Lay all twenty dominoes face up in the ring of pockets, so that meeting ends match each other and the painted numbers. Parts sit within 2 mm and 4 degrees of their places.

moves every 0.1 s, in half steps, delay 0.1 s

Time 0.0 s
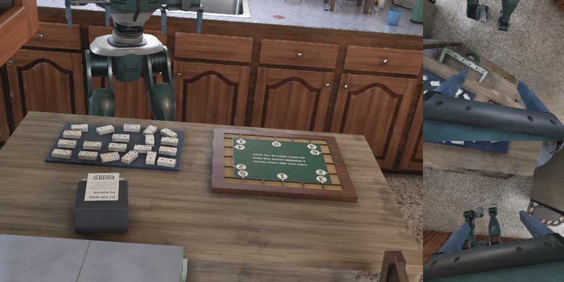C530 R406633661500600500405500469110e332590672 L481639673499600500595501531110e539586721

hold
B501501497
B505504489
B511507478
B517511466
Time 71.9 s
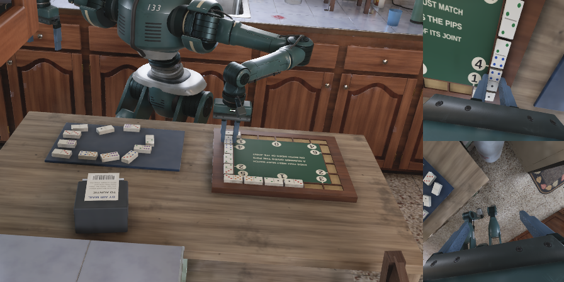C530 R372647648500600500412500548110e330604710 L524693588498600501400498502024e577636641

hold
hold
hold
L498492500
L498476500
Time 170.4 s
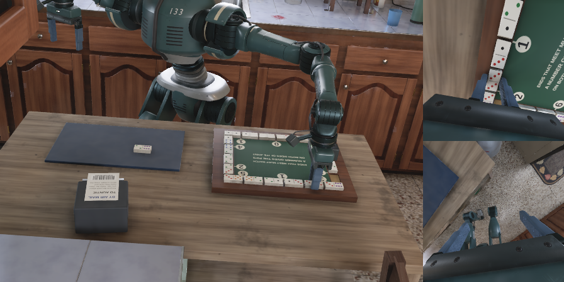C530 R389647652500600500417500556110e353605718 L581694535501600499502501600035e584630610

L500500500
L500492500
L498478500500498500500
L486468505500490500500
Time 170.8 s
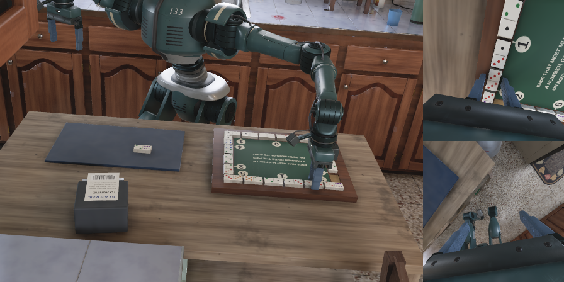C530 R389647652500600500417500556110e353605718 L580691535501600499501501600035e584630610

L467464510500478500500
L441470518500458500504
L416480526500440500500
L396488533502426500500
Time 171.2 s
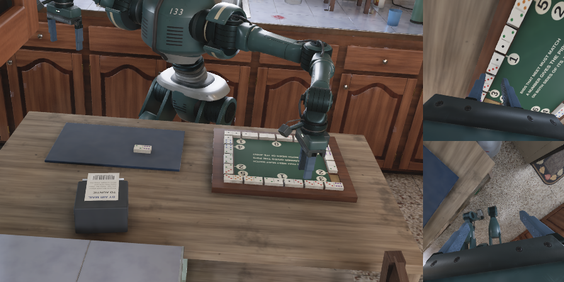C530 R389647652500600500417500556110e353605718 L571686537501600499479502598038e585630612

L384492538502416502500
L378496540500412502500
L376498540500410500500
L376500538500410500500
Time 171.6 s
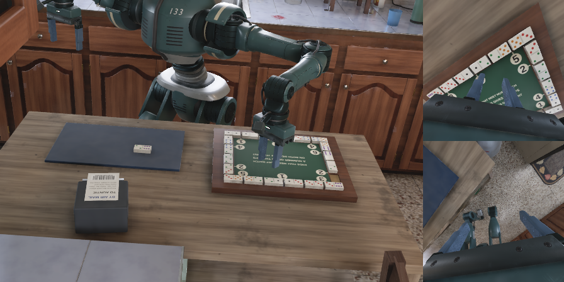C530 R389647652500600500417500556110e353605718 L546684545501600499426502567039e585630611

L378500536500412502500
L380500538500412502500
Re500500500 L380500538500410502500e455492453
L380500538500410502500
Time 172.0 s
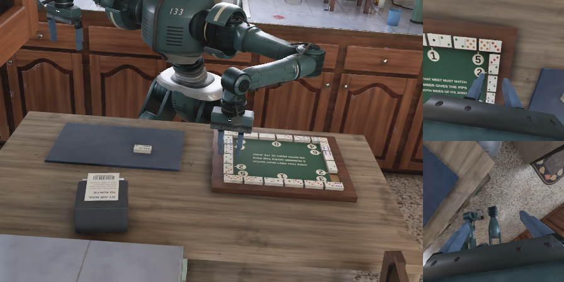C530 R389647652500600500417500556110e353605718 L519684554501600499400501508039e578630603

L378498536500410502500
L378502538500410500500
L376502538500410500500
L378504536500412502500
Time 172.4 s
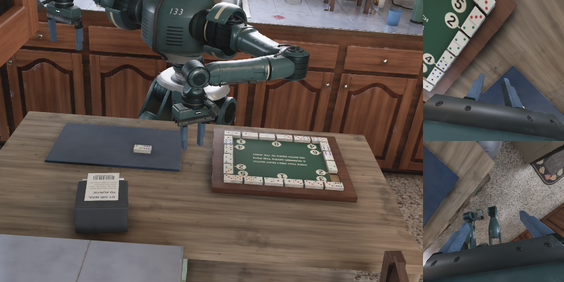C530 R389647652500600500417500556110e353605718 L492684562501600499416501446039e564628591

L380510536500412502500e407496458
L392516533500418502500
L410516528500432502500
L433518520500450500500
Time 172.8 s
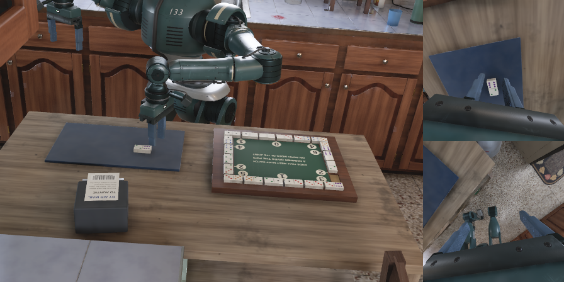C530 R389647652500600500417500556110e353605718 L467687569500600500463500407039e544628582

L457520513500466500500
L476516506500482502500
L492506503500494502500
L500502500
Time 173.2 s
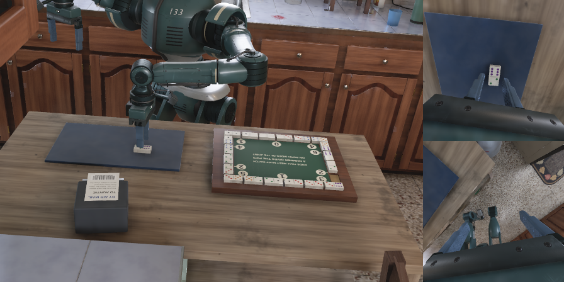C530 R389647652500600500417500556110e353605718 L459690572500600500484500401039e534630580

hold
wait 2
L502508498500498500500
L502514496
L502518496
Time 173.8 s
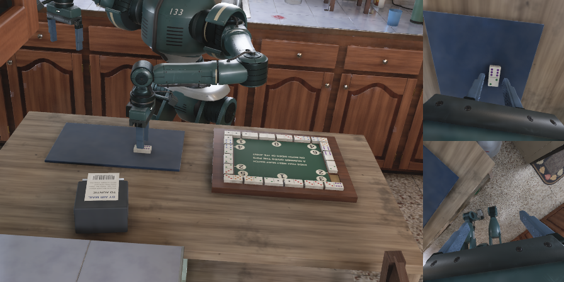C530 R389647652500600500417500556110e353605718 L459692572500600500485500401039e534630580

L500518498
L498514500
L500508500500500500476
L500504500
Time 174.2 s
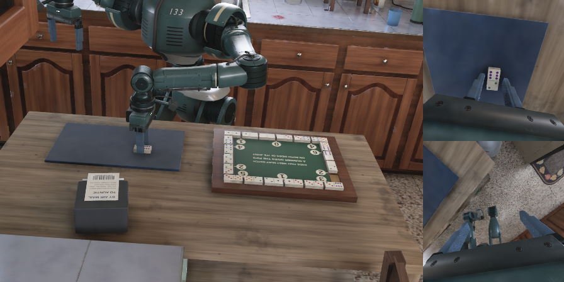C530 R389647652500600500417500556110e353605718 L459695571500600500485500401039e534631580

hold
hold
hold
hold
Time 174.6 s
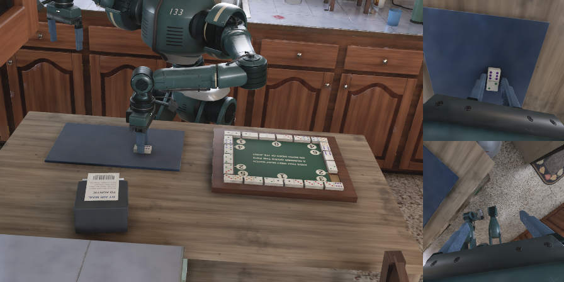C530 R389647652500600500417500556110e353605718 L459695571500600500485500401024e534632580

hold
hold
L500498500
L502482500
L508464499500502500500
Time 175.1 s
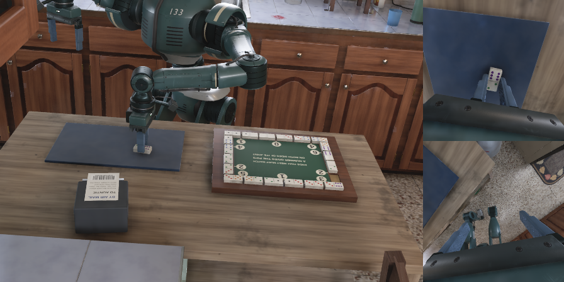C530 R389647652500600500417500556110e353605718 L459695571500600500485500401024e534632580

L526458496500508500500
L545460491500514500500
L575470487500522500500
L599480481500528498500
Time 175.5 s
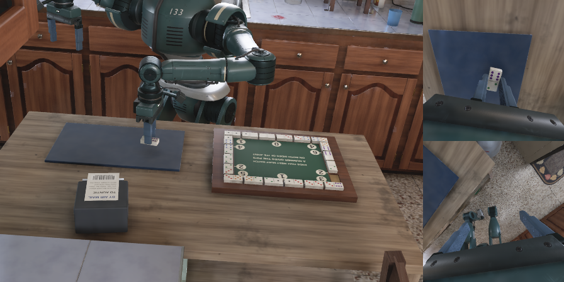C530 R389647652500600500417500556110e353605718 L469686569500600500475500403024e544628582

L615488478500534498500e595494538
L623494478500538498500e597496548
L625498478500538498500e596500556
L627500476500538498500
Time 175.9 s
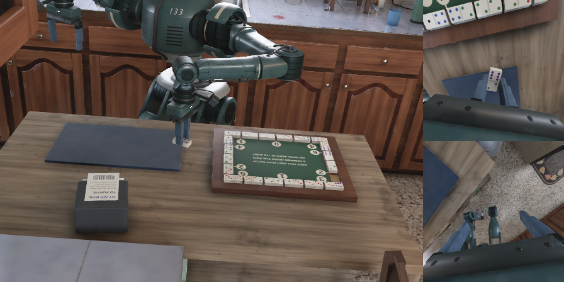C530 R389648652500600500417500556110e353605718 L495684565501600499450500413024e565628592

L625502476500538498500
L625502476500538498500
L625500476500538498500
L625500474500538498500
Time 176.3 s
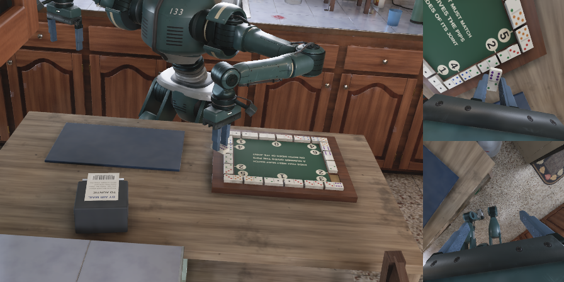C530 R389647652500600500417500556110e353605718 L519684560502600499431500428024e578629603

L625500474500540498500
L623502476500540498500
L625502476500538496500
L625500476500538496500e523506539
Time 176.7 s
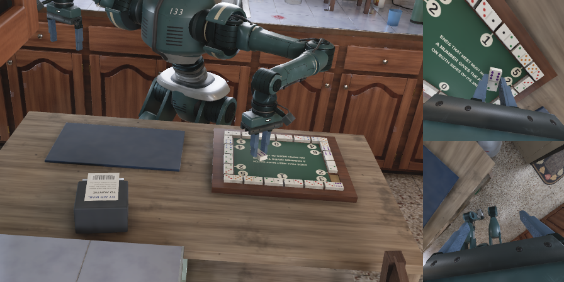C530 R389647652500600500417500556110e353605718 L550684554503600499411502454024e589630618

Re498504500 L623500474500538498500e516510531
L625502474500538498500
L623506474500538498500
L619512476500538498500
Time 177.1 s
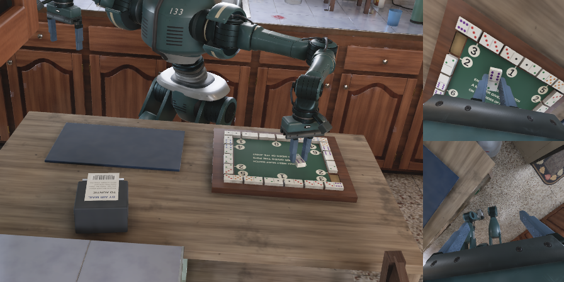C530 R389647652500600500417500556110e353605718 L574684549504600498403503476024e592631623

L601514479500532498500
L583516482500526496500
L555514486498520496500
L534512492498512498500
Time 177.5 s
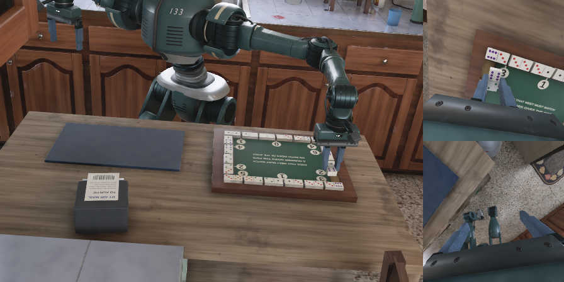C530 R389647652500600500417500556110e353605718 L595687546505600498400505498024e591630622

L514508495
L504504498500502500500
hold
hold
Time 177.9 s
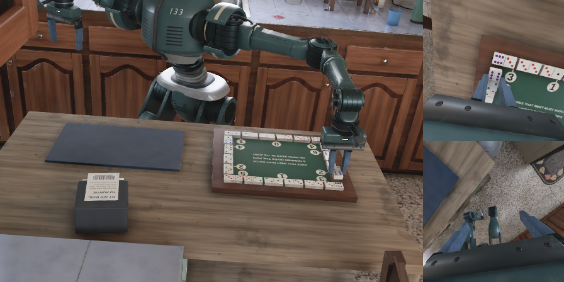C530 R389647652500600500417500556110e353605718 L598689545505600497400505502024e591630622

hold
L498506498
L500514498
L500516498
L500514500
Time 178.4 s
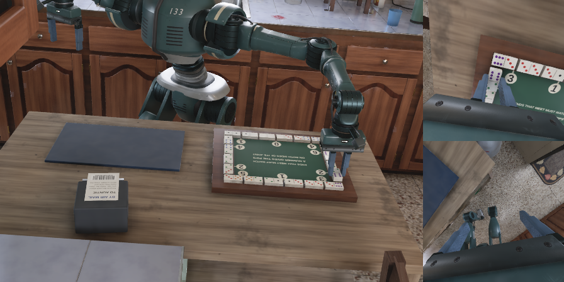C530 R389647652500600500417500556110e353605718 L598691545505600497400505502024e591630621

L498510502
L498506502
L498506500504500504500
L500506500507500508500
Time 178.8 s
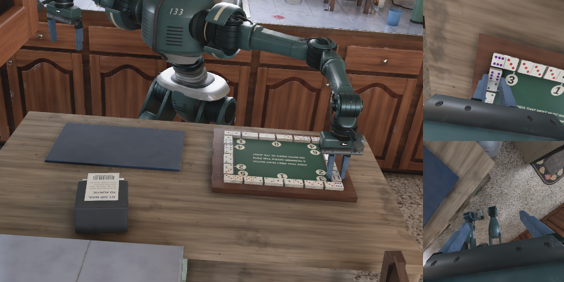C530 R389647652500600500417500556110e353605718 L598693545505600497400505502024e591630621

hold
hold
hold
L500502498500500500511
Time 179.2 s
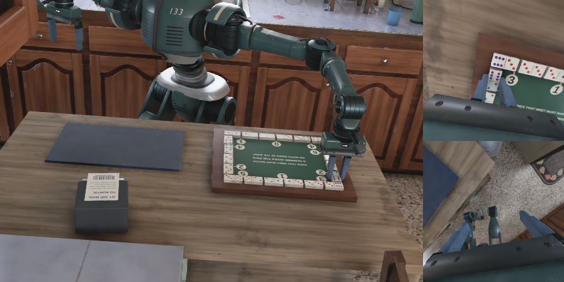C530 R389647652500600500417500556110e353605718 L598693545502600500400502502024e590630620

hold
hold
hold
L500492502
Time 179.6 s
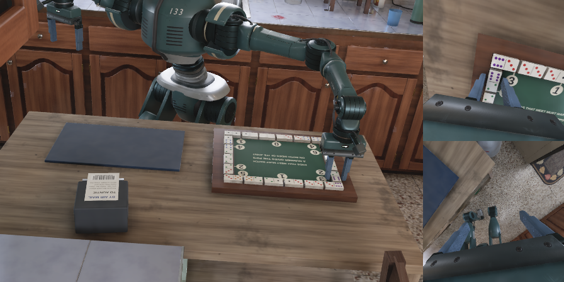C530 R389647652500600500417500556110e353605718 L598693545502600500400502502035e590630619

L500478502
L498458504500500500510
L495438510e503504510
L485424523502500502520e509506519
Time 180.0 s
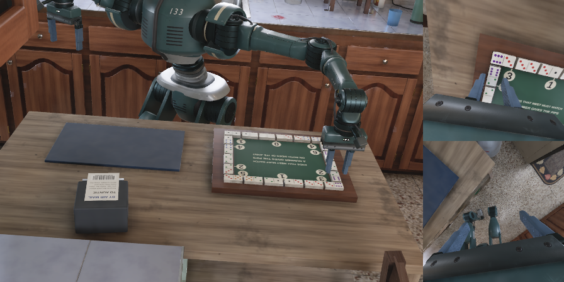C530 R389647652500600500417500556110e353605718 L598687545502600500400502502040e590630620

L474416538e514506529
L466420554500500500512e519504539
L458428565500500500500e521498547
L458442565e519490545
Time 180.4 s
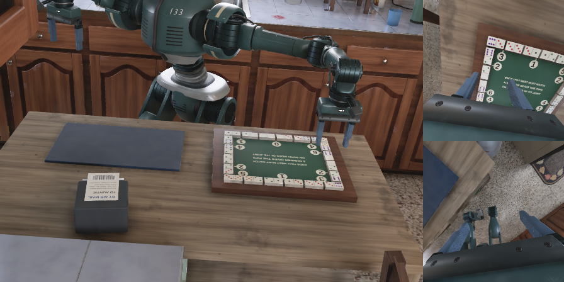C530 R389647652500600500417500556110e353605718 L591669554501600500400501502065e593631627

Re500500500 L464460555e513480539
L472476538502500502500e508476530
L484488523e505482520
L491496511e503492510
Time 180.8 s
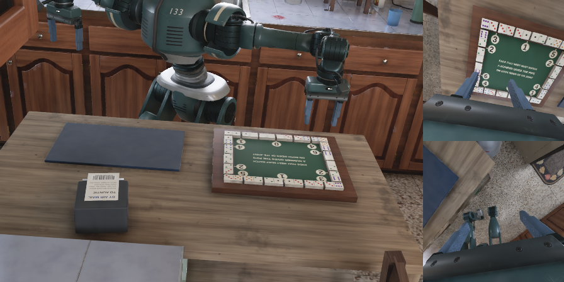C530 R389647652500600500417500556110e353605718 L584661564501600500400501502065e596628636

Le500494504
hold
hold
L500498500
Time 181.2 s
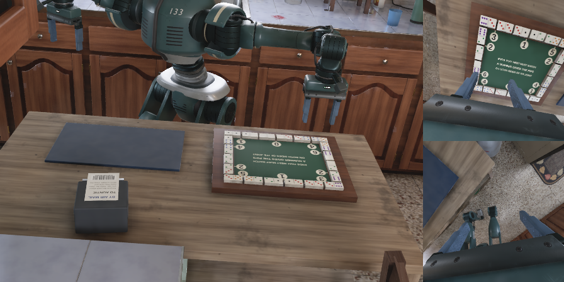C530 R389647652500600500417500556110e353605718 L584661565500600500400500502065e597626637

hold
hold
hold
hold
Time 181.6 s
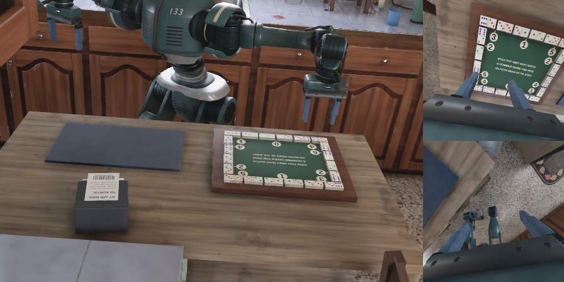C530 R389647652500600500417500556110e353605718 L584661565500600500400500502065e597626637

hold
hold
hold
hold
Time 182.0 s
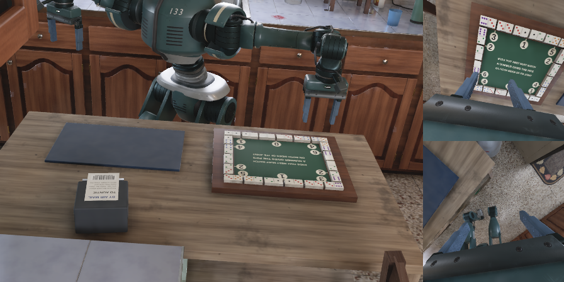C530 R389647652500600500417500556110e353605718 L584661565500600500400500502065e597626637

done
